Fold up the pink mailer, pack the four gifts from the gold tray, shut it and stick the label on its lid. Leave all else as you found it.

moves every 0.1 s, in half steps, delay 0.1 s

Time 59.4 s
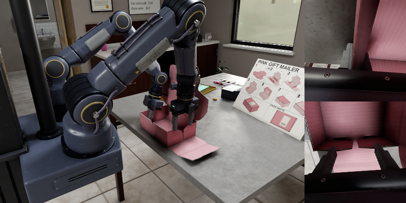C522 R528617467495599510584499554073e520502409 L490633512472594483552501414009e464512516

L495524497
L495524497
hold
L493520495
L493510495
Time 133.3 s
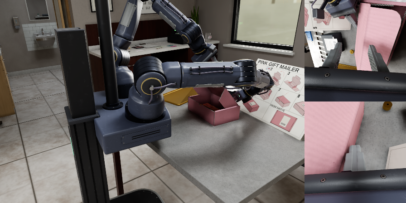C522 R599622540450567555574500567000e579556452 L573573525552582523425557466050e488477543

hold
hold
L494530500
L490558498500502500500
L485568494
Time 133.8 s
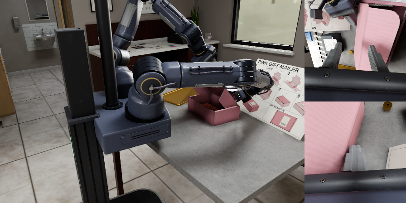C522 R599622540450567555574500567000e579556452 L572577524552582523425557467050e489477542

L479554491
L475546489
L475544489
L484544493
L494544500
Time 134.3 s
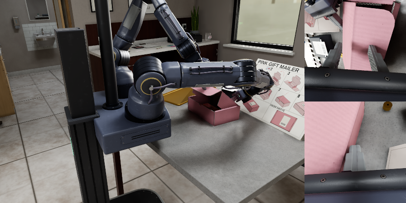C522 R599622540450567555574500567000e579556452 L567591522553582523425557467050e496480535

L504542505
L508540506
L512538508
L516538510
L519534510
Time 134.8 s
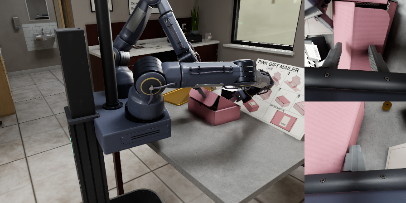C522 R599622540451567555574500567000e579556452 L569602523552582523425557467050e503485530

L519528510
L515518508
L511510507
L504516505
L497524503500500500505e517516489
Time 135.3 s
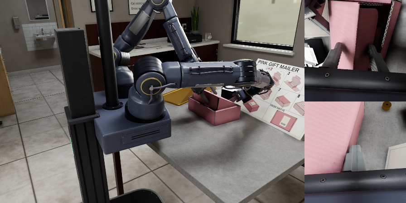C522 R599622540451567556575500567000e579556452 L572607524552582523425557467050e509490529

L489522499496500511500
L482512494493500522509
L478506493489498527500
L478504493486500527500
L481508493485500529500
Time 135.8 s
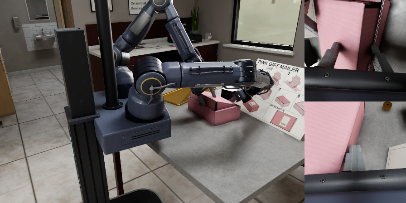C522 R599622540450567555574500567000e579556452 L569611523540590518418544464060e510491531

L489508496486500527500
L490510498489500527500
L492510496489500527500
L493514498486500530500
L493516498485500531500
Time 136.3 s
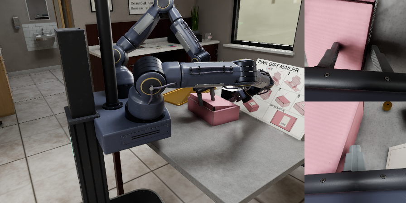C522 R599622540450567555574500567000e579556452 L566614522517598509410519460060e514497548

L494518500486502527500
L496516498490502519500
L496510498
L497500500498500504500
L497486500
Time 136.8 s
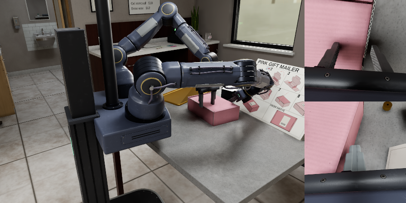C522 R599622540450567555574500567000e579556452 L566617522501600500408501460060e519506557

L497472500
L497474500
hold
hold
hold
Le502510512
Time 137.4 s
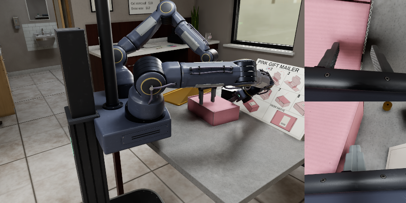C522 R599622540450567555574500567000e579556452 L566613522500600500408500460060e517504558

Le505524530
Le506536545
Le507542549
Le506546550
Le506550547
